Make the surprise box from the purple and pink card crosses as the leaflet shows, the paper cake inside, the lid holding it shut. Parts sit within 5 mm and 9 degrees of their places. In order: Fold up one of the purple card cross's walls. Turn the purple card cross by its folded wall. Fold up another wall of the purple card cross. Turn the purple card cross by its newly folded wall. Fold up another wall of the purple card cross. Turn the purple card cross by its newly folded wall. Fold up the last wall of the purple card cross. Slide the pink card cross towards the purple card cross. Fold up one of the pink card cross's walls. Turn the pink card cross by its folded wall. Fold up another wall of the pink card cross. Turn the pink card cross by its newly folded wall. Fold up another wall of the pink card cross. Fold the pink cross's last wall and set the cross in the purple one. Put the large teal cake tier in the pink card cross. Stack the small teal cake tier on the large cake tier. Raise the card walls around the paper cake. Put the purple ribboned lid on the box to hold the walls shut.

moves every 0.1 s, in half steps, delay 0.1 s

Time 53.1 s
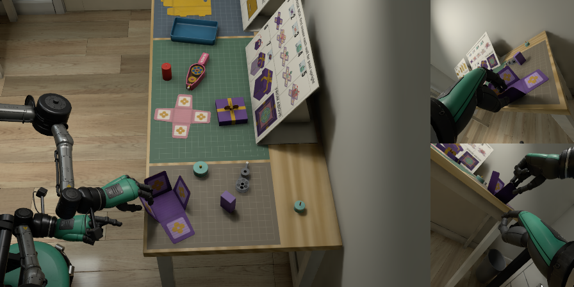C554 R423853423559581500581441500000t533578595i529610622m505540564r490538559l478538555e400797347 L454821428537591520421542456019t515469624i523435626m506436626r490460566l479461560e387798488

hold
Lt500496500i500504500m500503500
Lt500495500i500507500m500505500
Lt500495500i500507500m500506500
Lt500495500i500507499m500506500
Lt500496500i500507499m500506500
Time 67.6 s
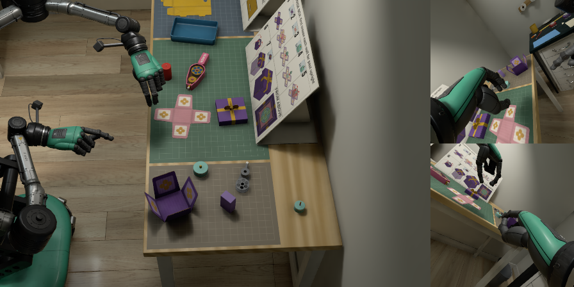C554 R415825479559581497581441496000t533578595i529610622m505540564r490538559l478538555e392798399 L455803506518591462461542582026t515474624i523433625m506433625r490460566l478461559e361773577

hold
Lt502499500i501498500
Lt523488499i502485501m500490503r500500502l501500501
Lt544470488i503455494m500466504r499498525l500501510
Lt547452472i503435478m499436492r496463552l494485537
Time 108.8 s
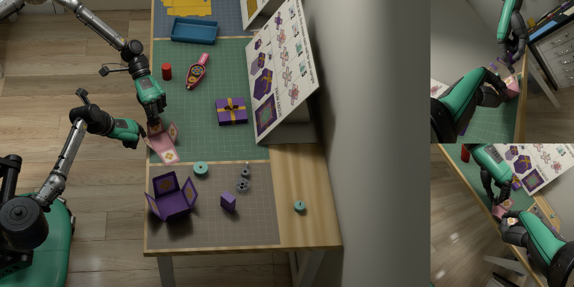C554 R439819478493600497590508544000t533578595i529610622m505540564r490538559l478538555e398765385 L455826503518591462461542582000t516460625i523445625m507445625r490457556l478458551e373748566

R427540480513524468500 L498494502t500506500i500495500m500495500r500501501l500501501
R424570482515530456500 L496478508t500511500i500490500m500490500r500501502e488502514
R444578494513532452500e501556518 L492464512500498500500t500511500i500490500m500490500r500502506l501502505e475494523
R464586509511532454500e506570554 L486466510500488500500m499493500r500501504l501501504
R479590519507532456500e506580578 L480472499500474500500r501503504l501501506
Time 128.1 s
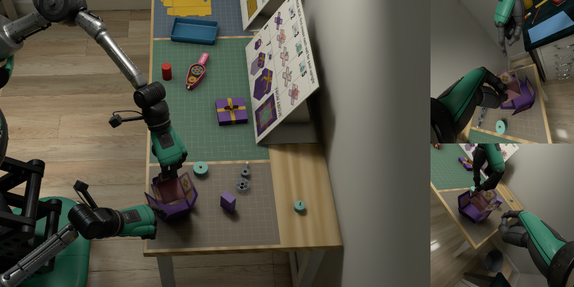C554 R461800399508600504588491547000t533578595i529610622m505540564r490538559l478538555e369761332 L470803442500600500455500590000t516460624i524449626m506447625r490457556l478458551e405730522

L500558502
L500560500
L498550500
L498534500i497508497
L500518500
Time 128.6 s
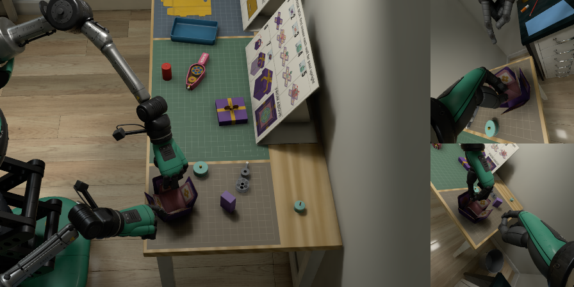C554 R461800399508600504588491547000t533578595i529610622m505540564r490538559l478538555e369761332 L470816442499600500455500590000t516460624i524449626m506447625r490457556l478458551e408736522

hold
L500502502
hold
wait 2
L500502500
L498506500500502500500
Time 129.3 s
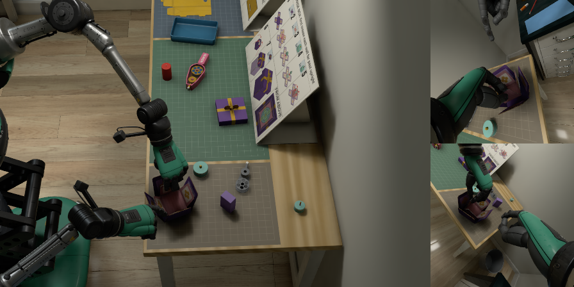C554 R461800399508600504588491547000t533578595i529610622m505540564r490538559l478538555e369761332 L470818442500600500455500590000t515460624i523448626m506447625r490457556l478458551e408737521

L498510500
L498514500500502500500
L500516500500502500500
L498518498500502500500
L498516498500502500500
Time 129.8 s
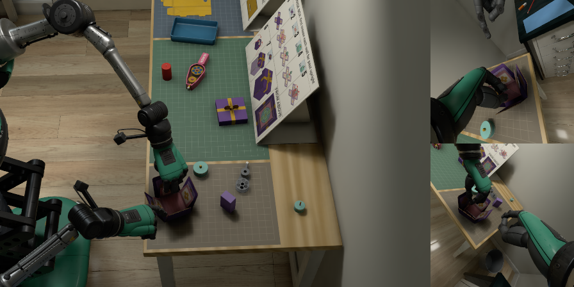C554 R461800399508600504588491547000t533578595i529610622m505540564r490538559l478538555e369761332 L470821442500600500457500590000t515460624i523448626m506447625r490457556l478458551e409739521

L500514500
L500508502
hold
hold
hold
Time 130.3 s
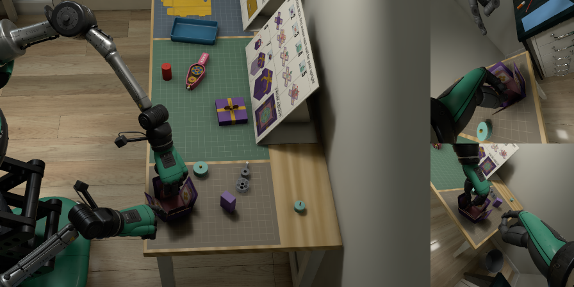C554 R461800399508600504588491547000t533578595i529610622m505540564r490538559l478538555e369761332 L470824442500600500458500591000t515460624i523448626m506447625r490457556l478458551e410741521

hold
hold
L500502500t502488496
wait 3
Lt501494498i499504498m500502499
L500502498t500500499i500500501m500501500
Lt500501500i500499500m500499500
Lt500501500i500498500m500498500
Lt500502500i500498500m500497500
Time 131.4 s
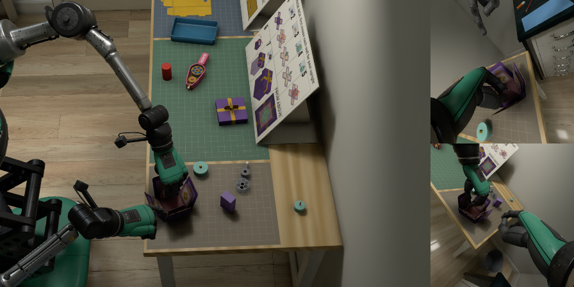C554 R461800399508600504588491547000t533578595i529610622m505540564r490538559l478538555e369761332 L470825442500600500458500591000t515461624i523448626m506447625r490457556l478458551e410741521

Lt500503500i500497500m500497500
Lt500506500i500492500m500494500r500501504l500501503
Lt500504500
Lr500502507l501502506
Ll500501503
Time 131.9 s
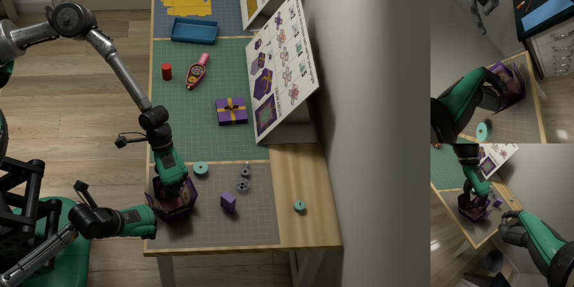C554 R461800399508600504588491547000t533578595i529610622m505540564r490538559l478538555e369761332 L470825442500600500458500591012t515467624i523440626m506440625r490458559l478459553e410741521

Lr499500503l500500503
Lt500501500r500500502l500500502
L500498498r500500502
hold
L500494498r500501501l500500501
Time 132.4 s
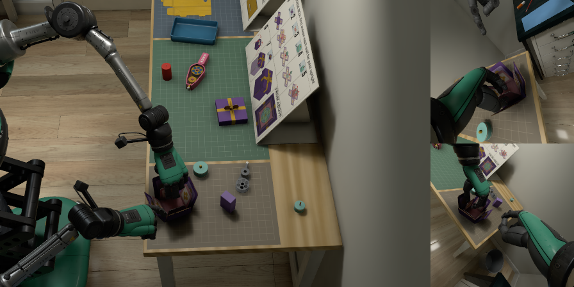C554 R461800399508600504588491547000t533578595i529610622m505540564r490538559l478538555e369761332 L470825442500600500458500591014t515468624i523438626m506439625r490459565l478460558e410741521

L500486500
L500472500
L498460500l501501501
L498440500
L498420500
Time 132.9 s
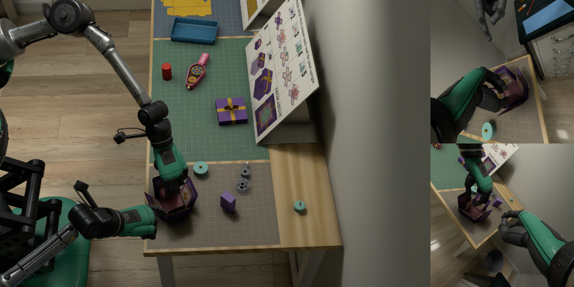C554 R461800399508600504588491547000t533578595i529610622m505540564r490538559l478538555e369761332 L470818442500600500458500591014t515468624i523438626m506439625r490460566l479461560e409738521

L498418504
L498436510
L493458530500496500500
L488472560498492500500
L481482594496488498500
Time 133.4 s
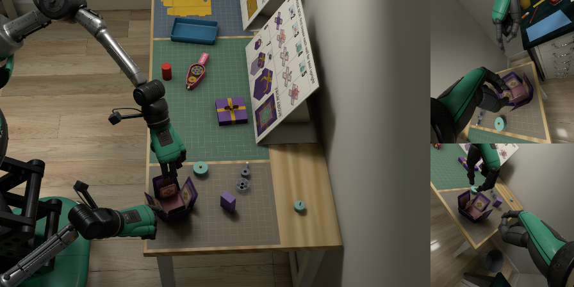C554 R461800398508600504588491547000t533578595i529610622m505540564r490538559l478538555e369761332 L469803444500600500457500590014t515468624i523438626m506439625r490460566l479461560e404730525

L475486619496486498500
L470488637496484498500
L468490649496482498500
L468494653496480498500
L468494651498482498500e411526610
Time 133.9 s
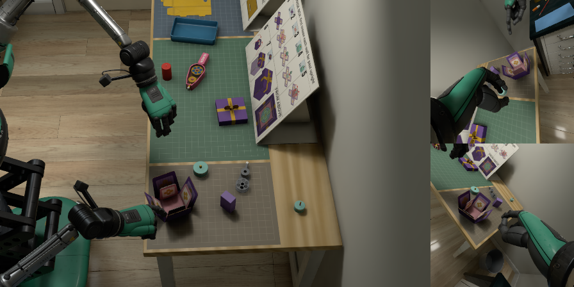C554 R461800399508600504588491547000t533578595i529610622m505540564r490538559l478538555e369761332 L462799480503600495443506582014t515468624i523438626m506439625r490460566l479461560e389723550

L470496639498484500500e415558608
L475498625498484500500e419576596
L479500601500488500500e434572570
L486498572500492500500e455558545
L493498542502494500500e475536523
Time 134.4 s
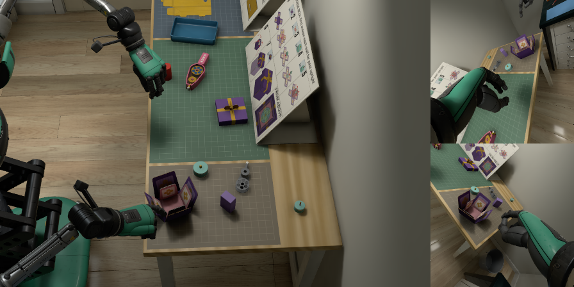C554 R461800399508600504588491547000t533578595i529610622m505540564r490538559l478538555e370761332 L455798509506600493433509574014t515468624i523438626m506439625r490460566l479461560e367737575

L497500518
hold
hold
hold
Rt500498502i499500500
Rt499484516i496499501m500500501
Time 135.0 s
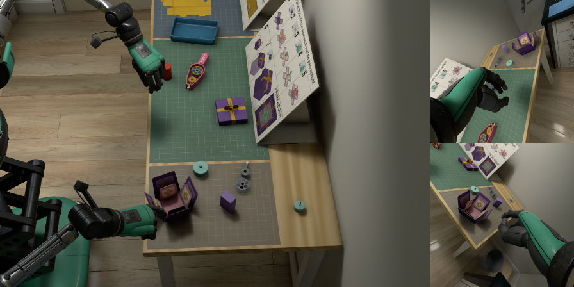C554 R461800399508600504588491547000t533578595i529610622m505540564r490538559l478538555e370761332 L454798515506600494431509572014t515468624i523438626m506439625r490460566l479461560e364742578

Rt494457529i491498501m500501505r500500502l500500501
Rt489432527i489496502m501501506r500501505l501500502
Rt486430512m501502507
Rt487451500i495497501m501502505l501501503
Rt492475496m500502504r500501502
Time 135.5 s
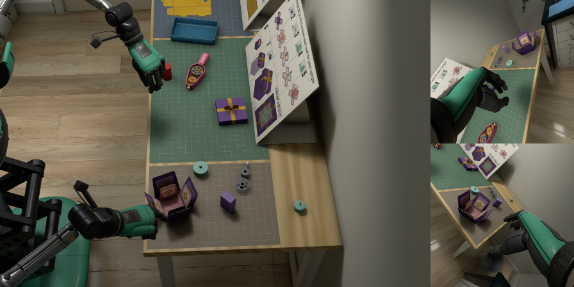C554 R461800399508600504588491547046t523513627i517607623m506542570r490539563l479538557e370761332 L454798515506600494431508572014t515468624i523438626m506439625r490460566l479461560e364742578

Rl500501502
hold
R504500508t500508501i500495501r500501501
R511500522t500511501i500490501
R523502545498502502500t500512501i500488501
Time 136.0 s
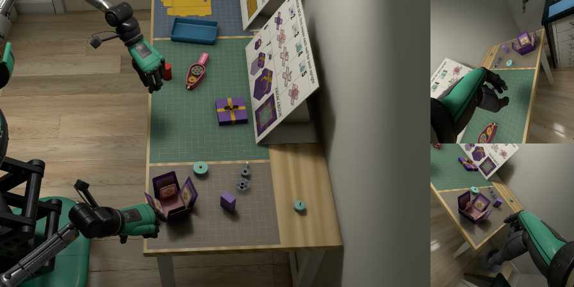C554 R461800400508600504588491547064t515493624i515601625m506543574r490540565l478539559e370761332 L454798515506600494431508572014t515468624i523438626m506439625r490460566l479461560e364742578

R534504569498504504500t500512500i500487500
R547506595498506504500t500502500i500498500e595478549
R557508612498506504500t500512500i500488500m500500499r500500499l500500499
R561508622496506504500t500502500i500497500m499500500r500500501l501500500
R563514626496506506500t500503500i500496500m500500501r500500501
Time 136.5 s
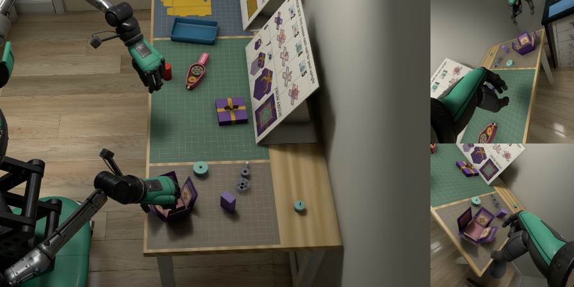C554 R473802423504600502590495544041t515508625i515585625m506544574r490540565l478539559e390757343 L454798515506600494431508572014t515468624i523438626m506439625r490460566l479461560e364741578

R563512624498506504500t501510499i501489499m500500499r500500499e595490609
R559512616498506502500t501522497i502477497m501500497r500500497l500500498e577492608
R551514601498504500500t499500500i500501500m501500500r500500501l500500501e559500600 L500498500
R542516583t499490501i499512501m500500501r500500502l500500501e542506585
R534526567e530512571
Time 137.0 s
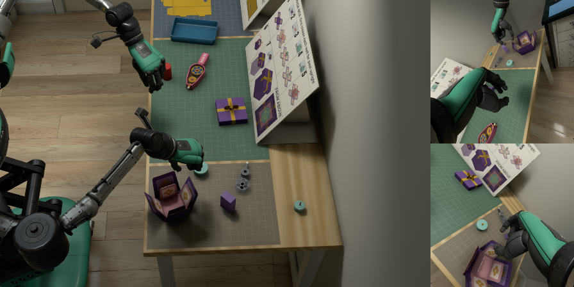C554 R486806451500600500591500540019t516522623i516570624m507543573r490540564l479539558e413756370 L454798515506600494431508572014t515468624i523438626m506439625r490460566l479461560e364742578

R530540555e522518561
R525550543
R519540531
R509526518
R504514508
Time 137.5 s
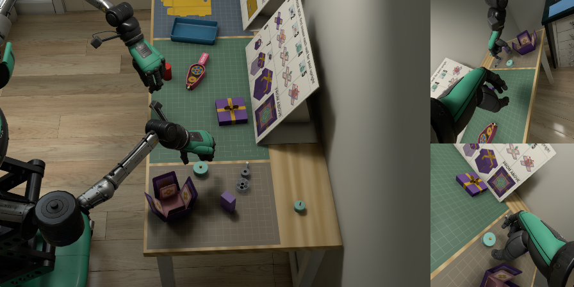C554 R492815465500600500592500540040t515509625i515584625m506544574r490540566l479539560e419760386 L454798515506600494431508572014t515468624i523438626m506439625r490460566l479461560e364742578

R502506502
hold
hold
R500514500
R502532502
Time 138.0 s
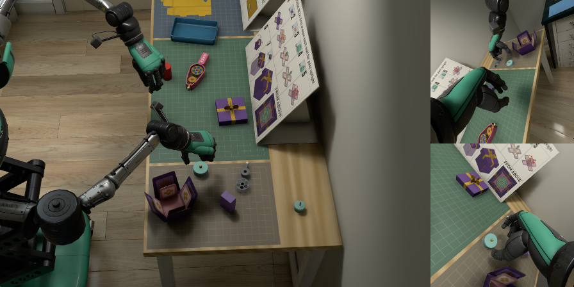C554 R493818466501600500592499540040t515509625i515584625m506544574r490540566l479539560e419762387 L454798515506600494431509572014t515468624i523438626m506439625r490460566l479461560e364742578

R502546502
R502548502
R500544500
R500538500e500512504
R500526500
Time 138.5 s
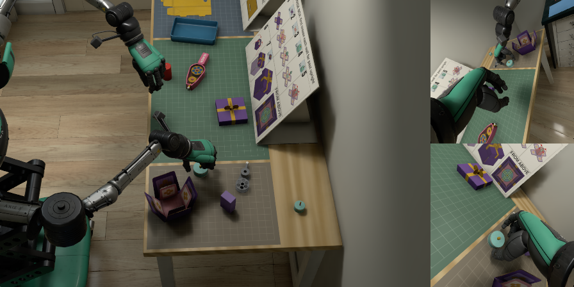C554 R493829467500600500592500540040t515509625i515584625m506544574r490540566l479539560e419767389 L454798515506600494431508572014t515468624i523438626m506439625r490460566l479461560e364742578

R500516500
R500510498
hold
R500500500
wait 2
Rt500504500i500494500
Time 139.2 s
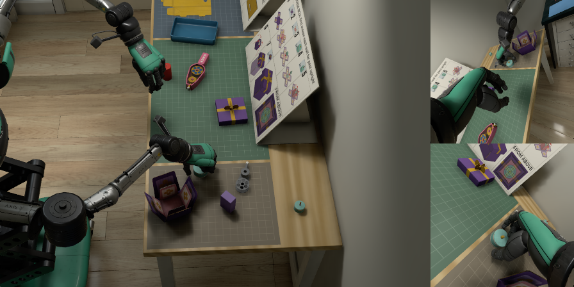C554 R494833467501600500591500540040t515509625i515584625m506544574r490540566l479539560e419768390 L454798515506600494431509572014t515468624i523438626m506439625r490460566l479461560e364742578

Rt500510500i500489500
Rt500510500i500488500
Rt500510500i500495500
Rt500500499i500498500
Rt500501499i500495499r500500499
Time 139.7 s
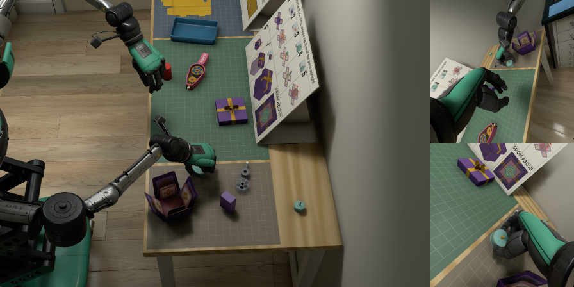C554 R494833467501600500591500540025t515518625i515574626m506544574r490540566l479539560e419768390 L454798515506600494431509572014t515468624i523438626m506439625r490460566l479461560e364742578

Rt501505498i501490498m500500497r500500497l500500498
Rt501507499l501500497
Rt501509499i501492499m500500497r500500497
Rm500500497r500500497l501501497
Rm500500497r500500497
